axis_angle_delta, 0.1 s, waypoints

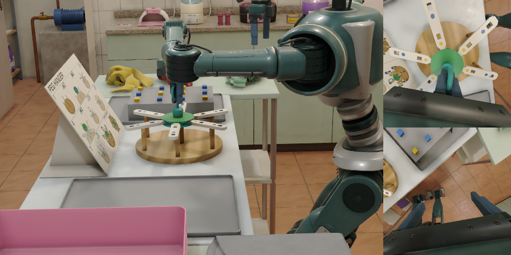R 364 -313 275, 0 0 -100, 0 -100 0, 110. L 480 108 160, 0 0 -100, -99 13 0, 7. Base. Camera -362 1761 697, 41 -85 -32, -90 -43 -3

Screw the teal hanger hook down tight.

left position: 0.1 0.0 0.0; rotation: 0.00 0.00 -1.00 50.3; gripper: 0.0
base: -0.1 0.0 0.0
